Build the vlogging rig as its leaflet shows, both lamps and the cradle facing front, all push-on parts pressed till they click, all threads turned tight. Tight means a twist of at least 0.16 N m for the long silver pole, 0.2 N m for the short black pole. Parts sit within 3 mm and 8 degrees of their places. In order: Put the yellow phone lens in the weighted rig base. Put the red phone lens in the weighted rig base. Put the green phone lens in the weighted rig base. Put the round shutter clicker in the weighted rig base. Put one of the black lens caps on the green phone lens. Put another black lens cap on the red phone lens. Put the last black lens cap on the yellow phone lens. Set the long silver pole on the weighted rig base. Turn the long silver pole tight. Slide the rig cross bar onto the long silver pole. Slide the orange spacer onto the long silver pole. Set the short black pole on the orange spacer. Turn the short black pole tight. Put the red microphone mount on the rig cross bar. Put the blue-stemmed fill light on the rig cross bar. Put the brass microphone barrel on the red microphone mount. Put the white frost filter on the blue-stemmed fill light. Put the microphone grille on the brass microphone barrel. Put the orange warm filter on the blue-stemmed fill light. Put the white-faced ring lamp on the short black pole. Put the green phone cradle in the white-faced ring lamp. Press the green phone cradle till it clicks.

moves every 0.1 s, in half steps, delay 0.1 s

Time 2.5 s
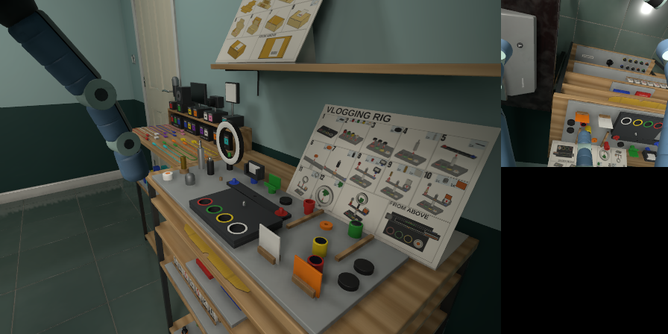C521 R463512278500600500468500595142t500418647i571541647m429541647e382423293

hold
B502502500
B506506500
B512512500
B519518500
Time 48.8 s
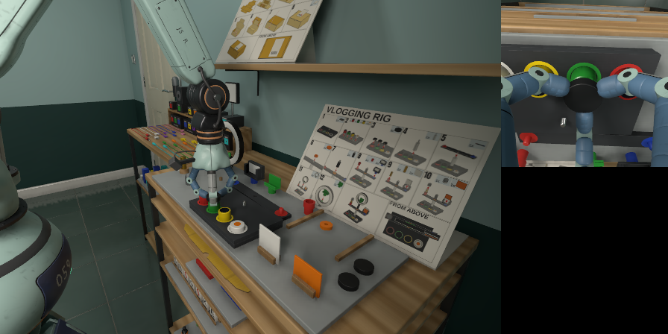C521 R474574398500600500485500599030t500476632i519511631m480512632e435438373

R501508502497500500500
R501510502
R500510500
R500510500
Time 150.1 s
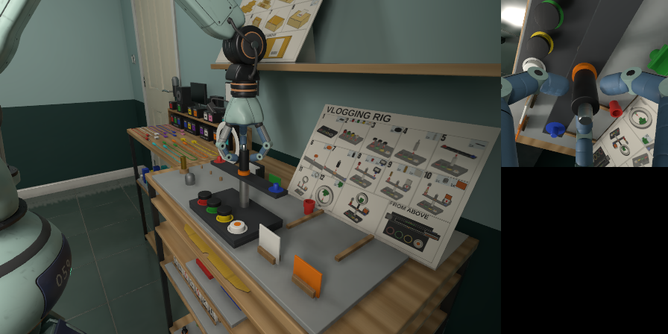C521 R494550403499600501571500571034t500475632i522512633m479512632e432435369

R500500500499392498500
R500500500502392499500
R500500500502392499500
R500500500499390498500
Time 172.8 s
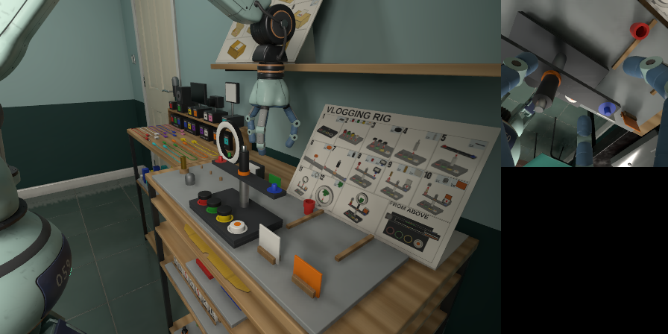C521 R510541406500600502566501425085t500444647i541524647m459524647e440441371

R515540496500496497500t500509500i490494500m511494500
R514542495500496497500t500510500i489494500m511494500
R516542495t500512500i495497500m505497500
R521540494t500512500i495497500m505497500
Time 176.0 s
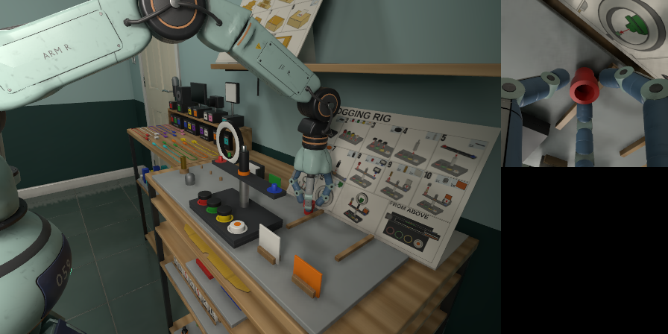C521 R536579404500600500568500427032t500476646i521512647m480511647e465474376

Rt500504500i496498500m505497499
Rt500501500i499500500m502499499
Rt500511495i485491492m516491491
Rt500522488i471484481m529483480
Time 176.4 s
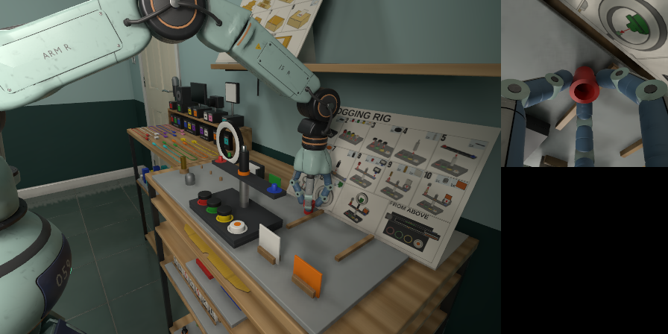C521 R536579404500600500568500427027t500478647i519511647m483510647e465474376

Rt500530481i463479470m537479469
R500496500t500529482i465480471m536480470
R499480498t500528483i466480472
R490462497498494501500t500527484
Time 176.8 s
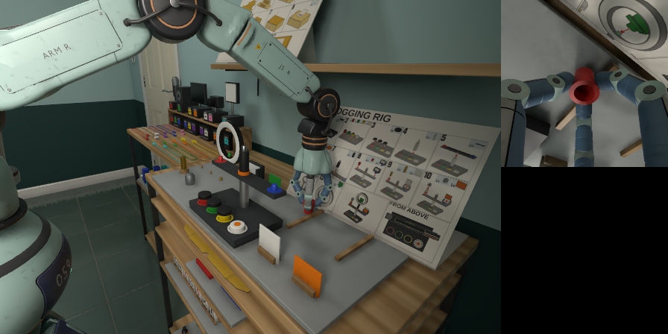C521 R536578404500600500568500427022t500481645i516511645m484509646e464473376

R461448495498474501500i467479473
R429438497500454500500
R410426514500442500500
R404420536500434503500
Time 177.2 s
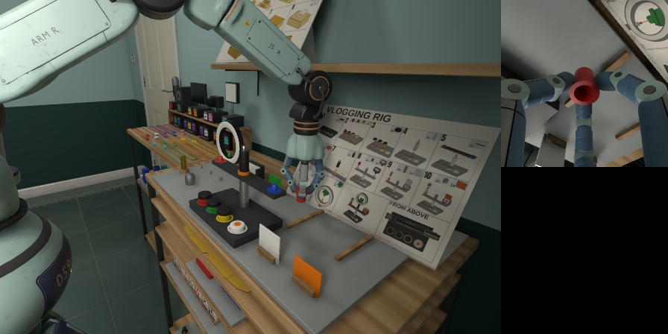C521 R525566403501600500584500446022t500480645i517510645m484509646e454456375

R408424551500432503500
R408428558498434501500
R402434563498434501500
R398444564501434502500
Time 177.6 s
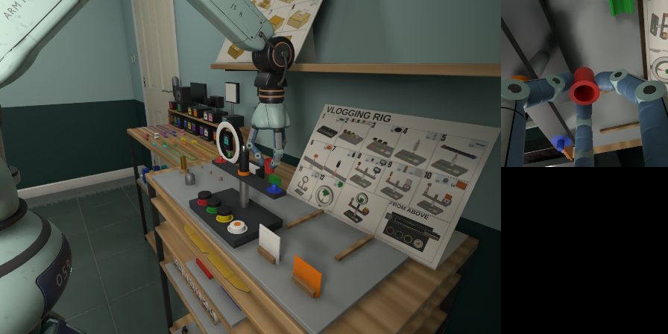C521 R505550414501600500600499493022t500480645i517510645m484509646e438442376

R400464554501442502500
R406482542500450503500
R427498526500466503500
R448508515500480500500
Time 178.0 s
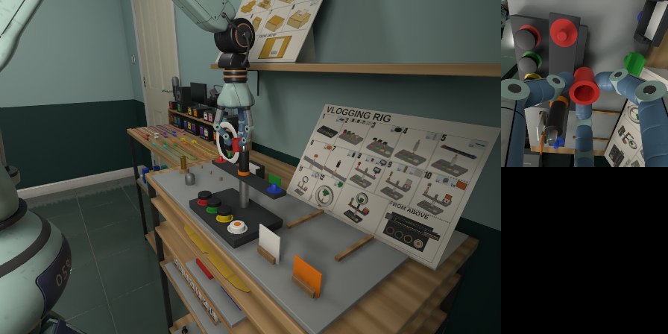C521 R484543425500600500594500533022t500480645i517510645m484509646e427435376

R465512504500490500500
R478510502i467478472m537482470
R490506500500500503500
R497502500
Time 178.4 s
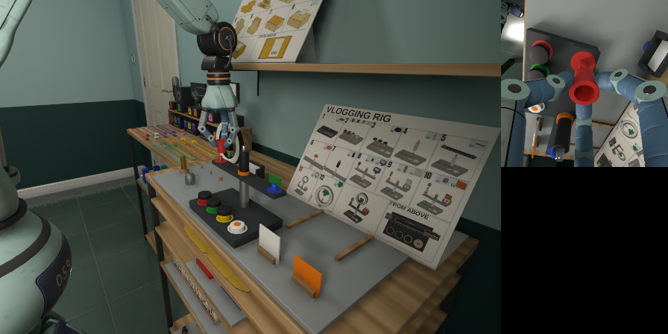C521 R477545426501600500592499539022t500480645i517510645m484509646e425434376

hold
R500500500
hold
R498504501
R498510501
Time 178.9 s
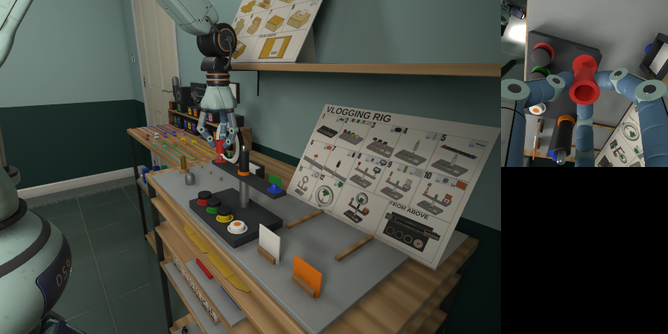C521 R477546426500600500592500539022t500480645i517510645m485509646e425434376

R501512502
R501510502
R500510500m535480471
R500510500
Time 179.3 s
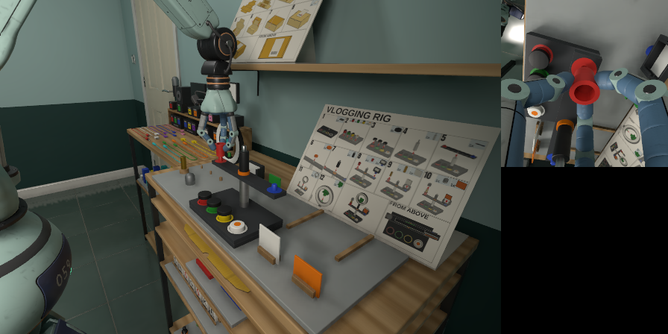C521 R477548426500600500592500539022t500480645i517510645m485509646e426435377

R500510500
R500510500
R500510500
R500510500
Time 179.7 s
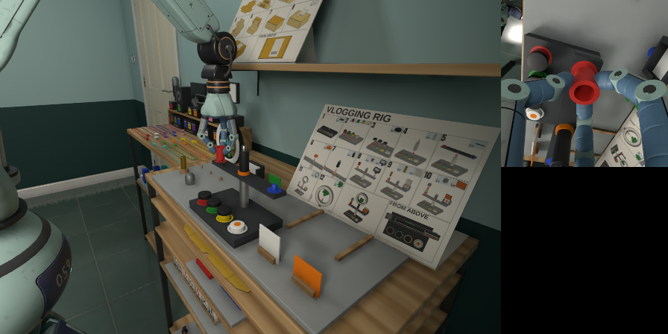C521 R477550426500600500592500539022t500480645i517510645m484509646e427435378

R500512500
R500510500
R500500500
hold
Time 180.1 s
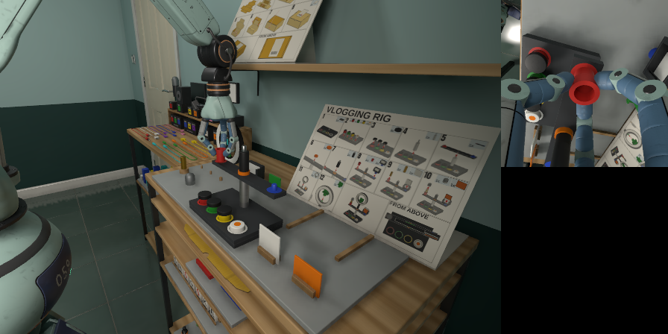C521 R477551426500600500592500539022t500480645i517510645m484509646e427436378

hold
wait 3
R499502498
R499508498t500537473i456474454m545475452
R500514500t500539470i455473449m546474447
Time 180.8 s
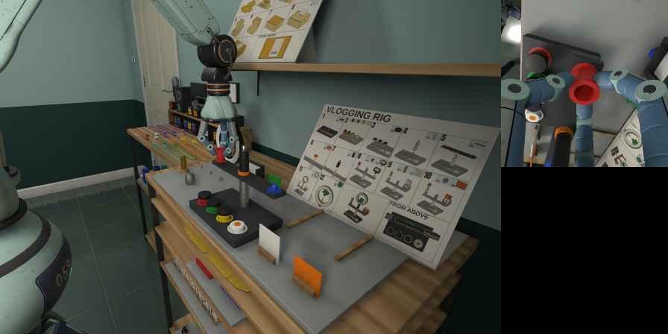C521 R477551426500600500592500539022t500481645i517510645m485509646e427436378

R500520500t500540469i454473448m546474446
R500524500
Rt500539469i454474448m545473446
Rm545473447
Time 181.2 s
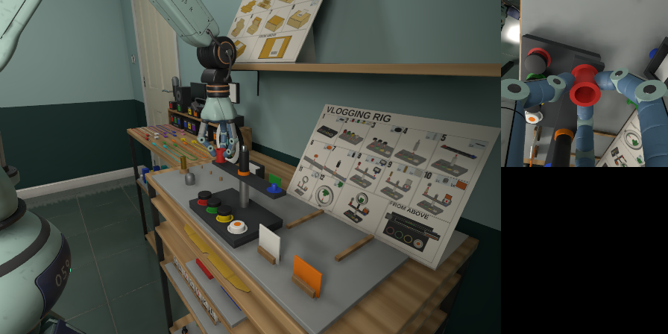C521 R477552426500600500592500539021t500482644i517510645m485510645e428436378

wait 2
R500510500
R500500500
R499500498
R496500498500500500500
hold
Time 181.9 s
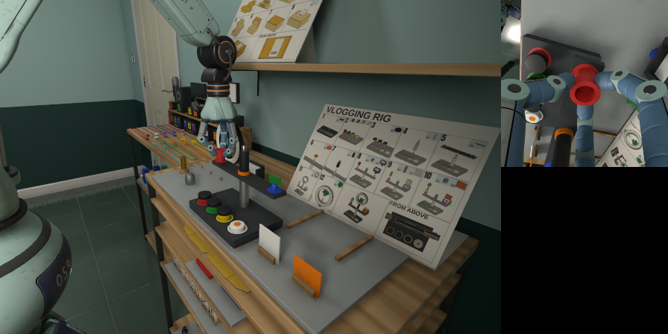C521 R477552426500600500592500539021t500482644i517510645m485510645e427436378

R495500496
hold
hold
hold
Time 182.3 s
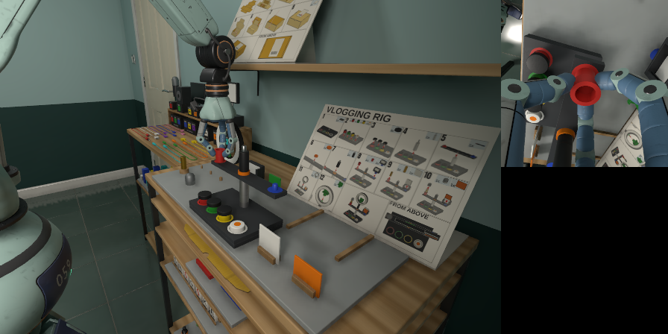C521 R476552426500600500592500540021t500482644i517510645m485510645e427435378

Rt500522488i470483480m529482479
Rt500501500i499500500m501500500
Rt500498500i501501500m499501500
Rt500496500i503501500m497502500
Rt500493500i505502500m493503500
R500500500t500491501i506502500m491503500
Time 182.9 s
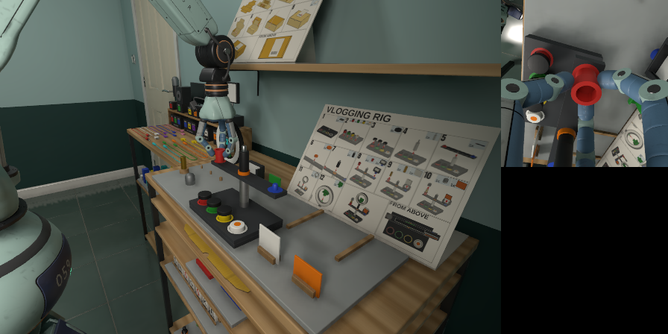C521 R476552426500600500592500539029t500478644i520512646m482512646e427435378

Rt500495501
Rt500498501i502501500m496501500
R500498500t500499501m499500500
R500484500
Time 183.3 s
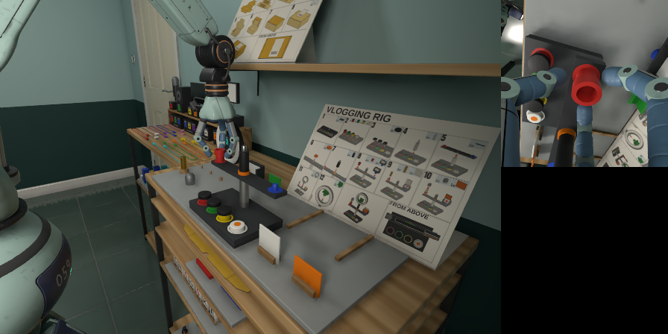C521 R476552425500600500592500539042t500472646i525514646m474515646e427435378

R501466502i500500501
R506446508502496499500
R516438518502492496500t500503500i497499500m503498500
R537468537504488495500t500510497i487493495m513493495
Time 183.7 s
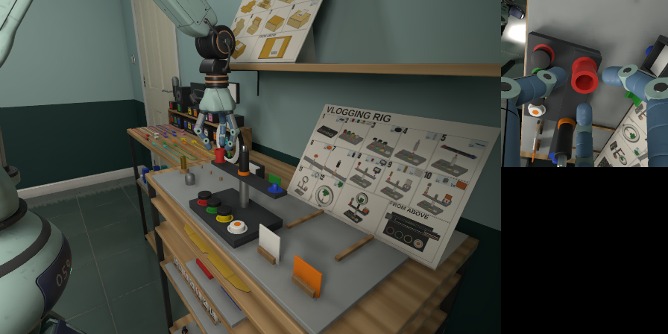C521 R477543427501600501591499541042t500471646i525514647m475515646e424433375

R553510555505484494500t500502501i498499500m503499501
R558542562504484492500t500511496i485491493m514492494
R555554558504486492500t500497502i505502503m496502503
R552560554504486492500t500497501i505503502
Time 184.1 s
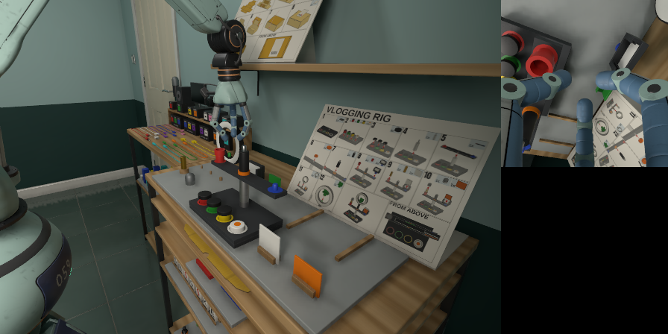C521 R488546438505600504586493551021t500480644i515509643m485509644e432441384

R549562550504488492500m492504503
R544560547505490494500
R537552542504492495500m498501500
R529540531502494496500
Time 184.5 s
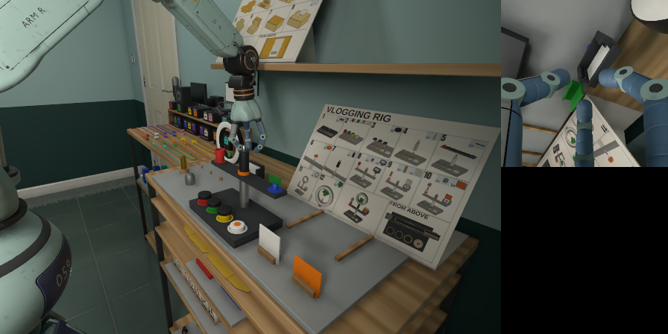C521 R498559449509599507581489558035t500474646i522513646m478513646e440453393

R522530521502496496500
R514520515
R510512510
hold
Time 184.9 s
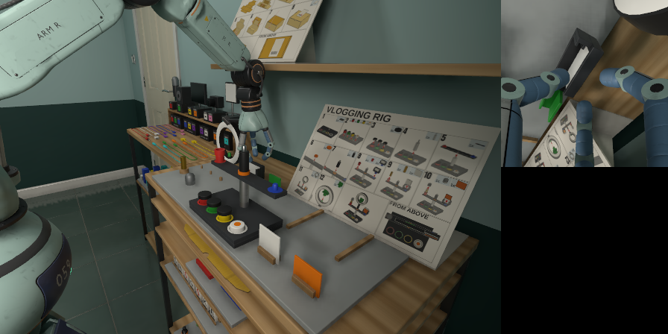C521 R503564454511599508579487560036t500474646i523513646m478513646e443459396

R501502502
hold
hold
R500518500
R500536500t500505500i496498500m504498500
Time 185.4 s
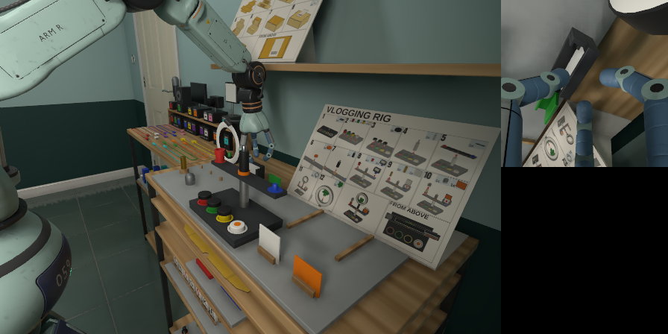C521 R503565454511599508579486560036t500474646i523513646m478513646e444460396

R500536500
R500526500i496497500m504498500
R500514500t500505500i496497500m504498500
R500506500t500505500i496497500m504498500
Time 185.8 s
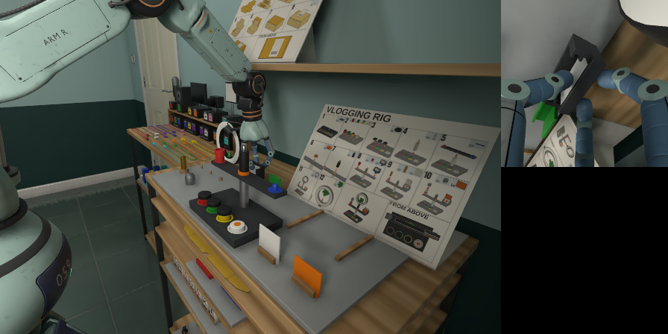C521 R503572454511599508579487560027t500479646i519511647m481511647e445462398

Rt500499500i496498500m504498500
Rt500498500i495498500m504497500
Ri495497500m504497500
Ri495497500m504497500
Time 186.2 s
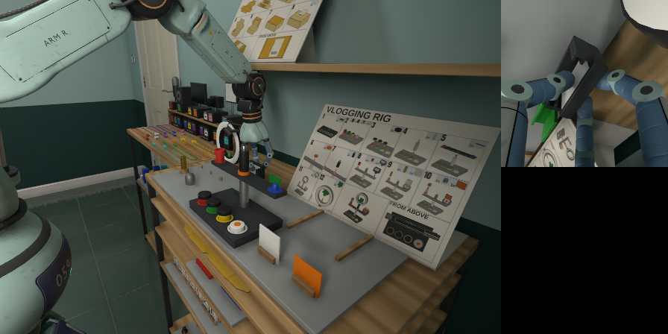C521 R503572454511599508579486560021t500479647i514509647m485509647e445462398

Ri495497500m505497500
Ri495497500m505497500
Ri494496500m505497500
Ri494496499m506496499
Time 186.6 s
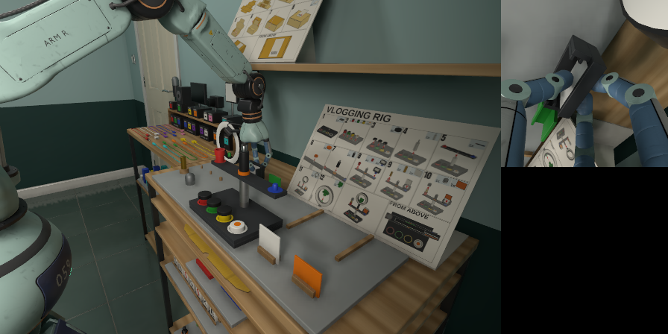C521 R503572454511599508579486560015t500478647i510506648m490506648e445462398

Ri494496499m506496499
Rt500506498i492495495m507495496
Rt500515493i483489487m517490487
Rt500523488i474484477m526485478
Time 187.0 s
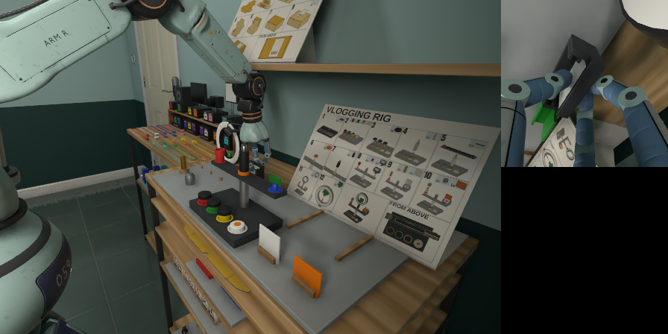C521 R503572454511599508579486560009t500478647i506504648m493505647e445462398

Rt500525487i473483476m527484476
hold
R500496500
R500480500
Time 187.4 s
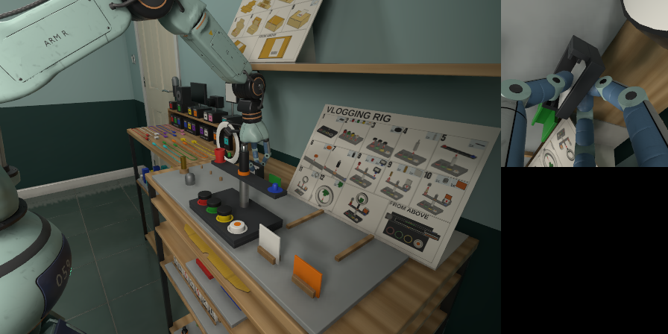C521 R503572454511599508579487560006t500480646i505504646m494504646e445462398

R500462497
R498442478
R497428454
R501424436
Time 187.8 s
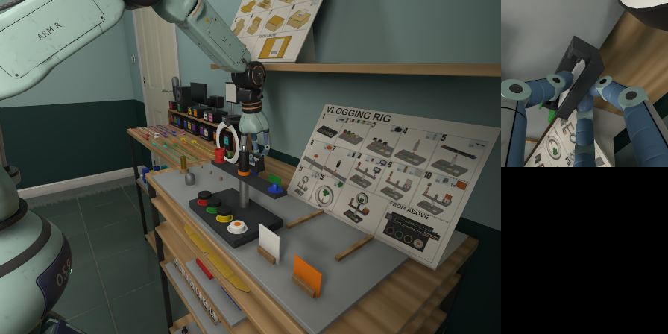C521 R503561449511599508579486560006t500480646i505504646m495504646e442454392

R509428427
R519436420
R524444416
R527452414
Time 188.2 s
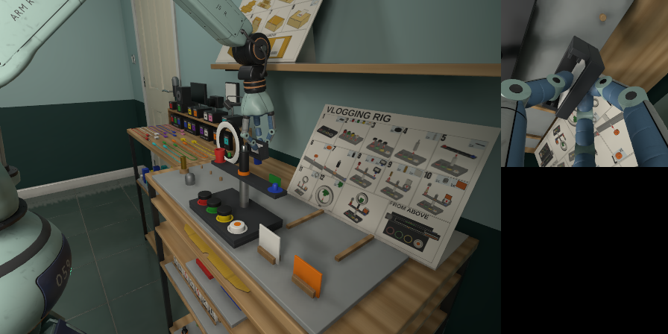C521 R506546432511599508579486560006t500480646i505504646m495504646e438444380

R529458410
R529464407
R528470402498500501500
R526480399496500505500
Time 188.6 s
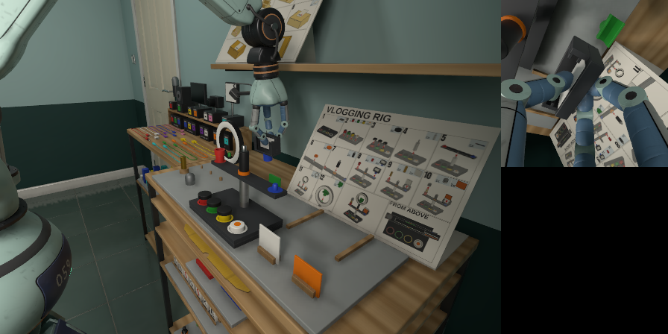C521 R513538412511599508579486560006t500480646i505504646m495504646e436438370

R520488401495500506500
R512496407493500508500
R504502414492500509500
R497506434
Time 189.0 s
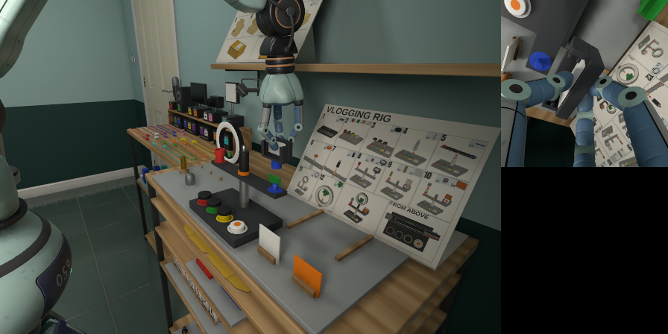C521 R515537391505600505580493560006t500480646i505504646m495504646e437437363

R493506452497500502500
R493506468497500502500
R494506479
R497502490
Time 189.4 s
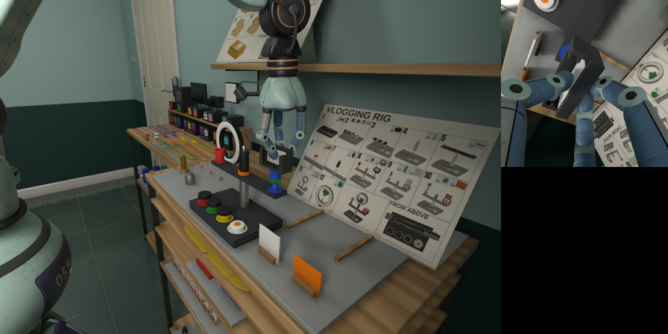C521 R514538383503600503580496560006t500480646i505504646m495504646e437436361

hold
R500500500
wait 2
R501504502
R502508503
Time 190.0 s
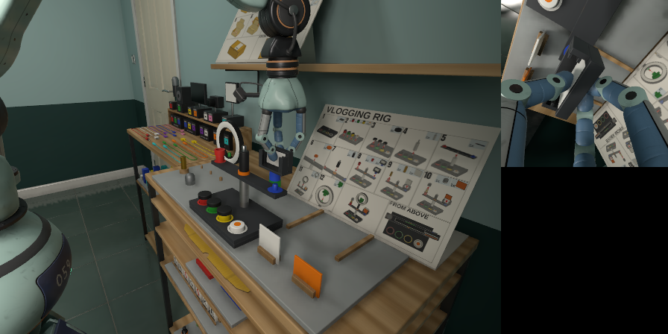C521 R514539382503600503580496560006t500480646i505504646m495504646e437436361

R502512503
R501512502
R500510500
R500510500
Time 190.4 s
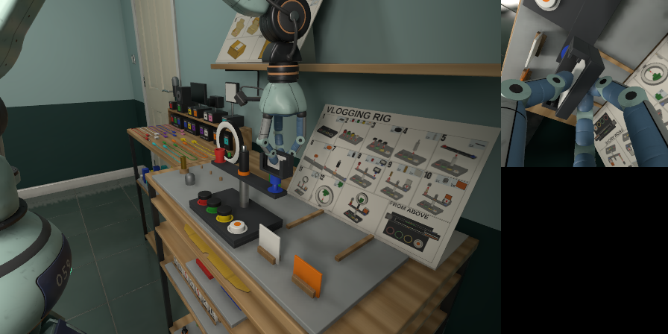C521 R514541383503600503580496560006t500480646i505504646m495504646e438437361

R500512500
R500512500
R500512500
R500500500
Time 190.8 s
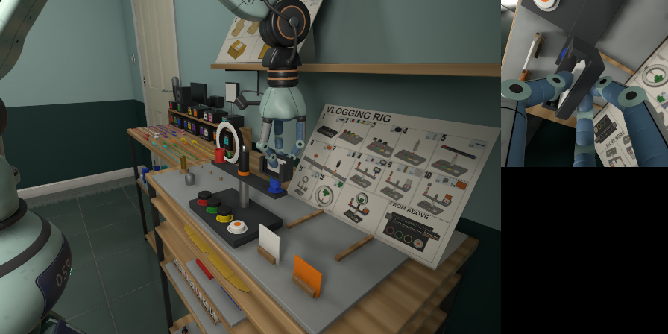C521 R514543383503600503580496560006t500480646i505504646m495504646e439438361

Rm526484478
hold
hold
hold
hold
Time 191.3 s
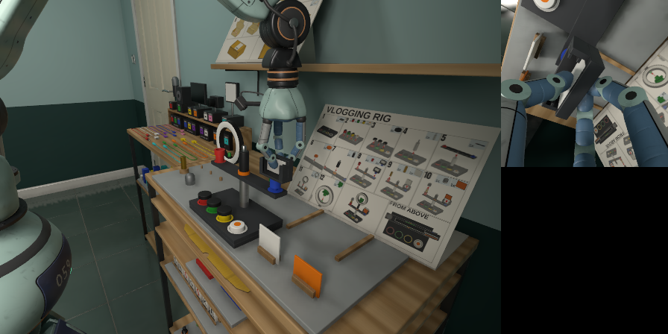C521 R514543383503600503580496560006t500480646i505504646m495504646e439438361

hold
R500504500t500534477i463478459m536479460
R500508500t500542466i458475439m542475441
R500512500t500543466i457474438m542475440
R500516500
R500518500
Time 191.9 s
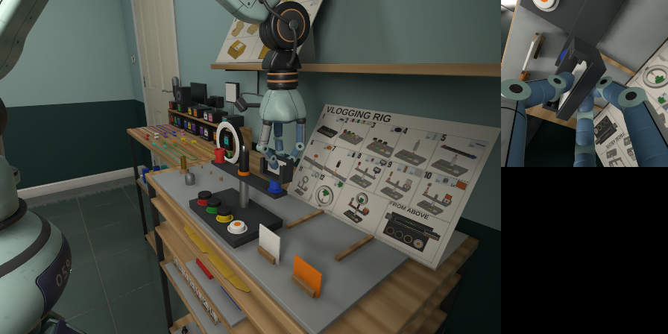C521 R514544383503600503580496560005t500482645i504504645m495504645e439438361

R499520498
R499524498t500541468
R499526498
R500524500
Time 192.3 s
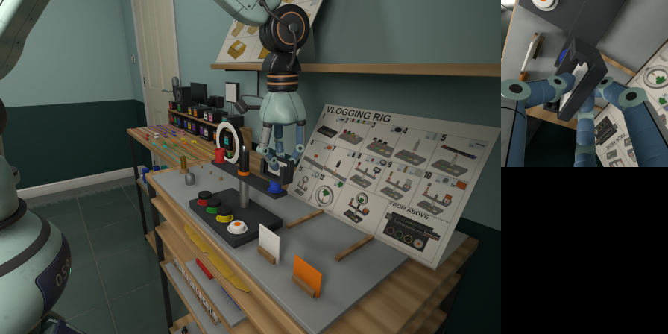C521 R514546383503600503580496560005t500482644i504505645m495505645e440439362

hold
hold
R497514500
R496508498
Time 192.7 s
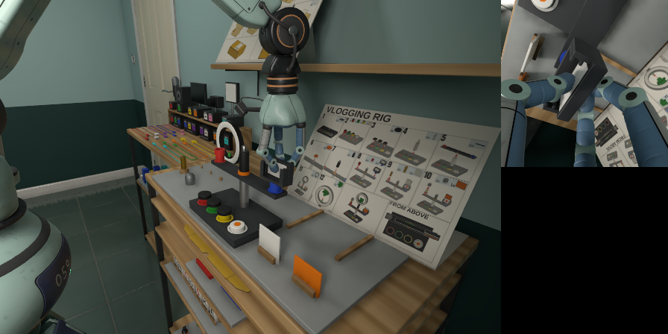C521 R514546383503600503580496560005t500482644i504505645m495505645e440438362

R496508498
Rt500533478i463477457m537477459
Rt500512494i484490489m516490489
Rt500499500i501500500m499500500
Rt500497500i502501500m498501500
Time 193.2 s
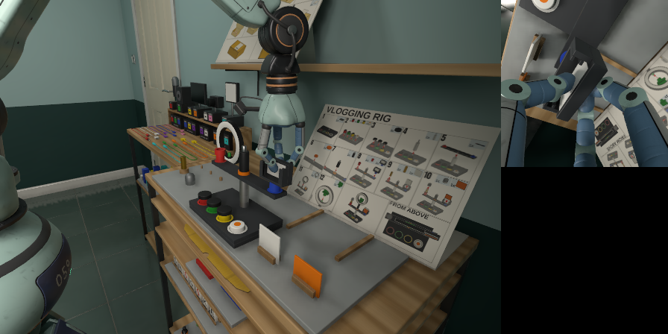C521 R514545383504600503580495560006t500481645i505505646m494505646e439438361

Rt500496500i504502500m497502500
Rt500491501i513506500m489505500
Rt500489501i515506500m488505500
Rt500495501m489504500
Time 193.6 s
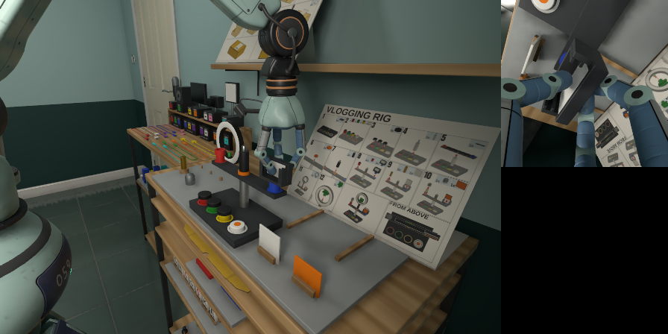C521 R514546383503600503580496560021t500474645i512509646m488509646e440438361

Rt500502501i506502501m494502501
Rt500507501
Ri500499500
R500496500t500501500i502501500m497502500
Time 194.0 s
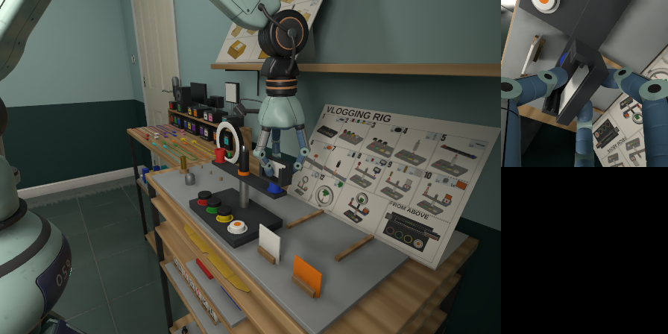C521 R514546383503600503580496560033t500474647i521513647m480512647e440438361

R500478500t500498500
R498456501
R493432508
R483422521
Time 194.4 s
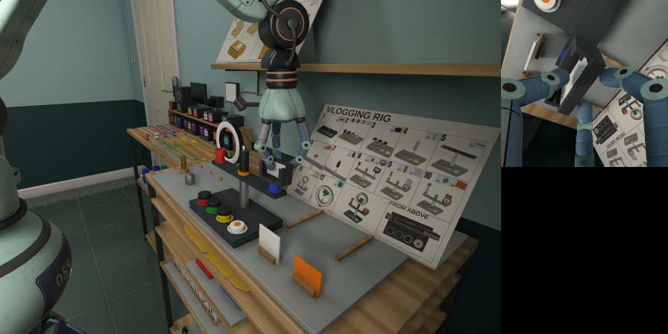C521 R513540383503600503580496560037t500474647i523513647m477513647e436436361

R461438545
R444468568498500501500t500501499i498499499m501499499
R436492580t500505498i493496497m506496498
R434508581500498503500t500501500i498499500m501499500
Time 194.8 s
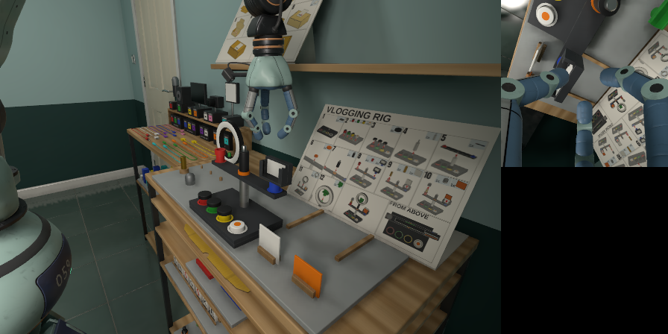C521 R504529394503600502580496560036t500474646i522513646m478513646e427431363

R431520581t500506498i493496497m507496497
R433526580500500503500t500499501i503501501m498501501
R436530580
R436532580
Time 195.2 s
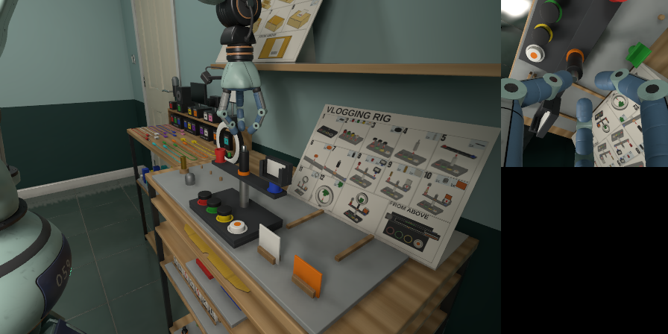C521 R489533412502600501579498561028t500477646i518511645m481511645e423431369

R436534577
R436536577500500503500
R436540577t500499500
R438540576501498502500
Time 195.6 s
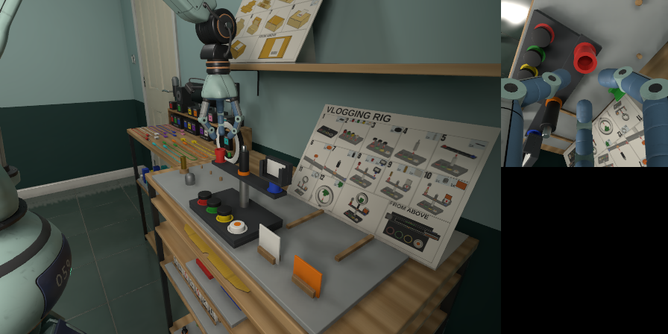C521 R475541429501600500579499561033t500476646i521512646m479512646e423433377

R438540576
R436542575501500502500
R438544576
R439542575
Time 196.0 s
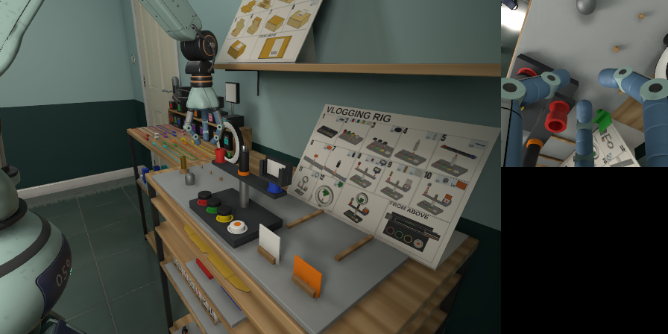C521 R461550446501600500579499561034t500475646i521512646m479512646e422437388

R438542576501498502500
R436544575500498503500
R441542571
R448538563
